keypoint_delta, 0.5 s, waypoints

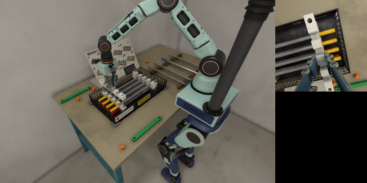R -168 591 728, 0 100 0, -71 0 -71, 23. Base. Camera 752, -1 65 76, 100 1 0

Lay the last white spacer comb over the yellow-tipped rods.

R500514500483499484515499516 B500500500
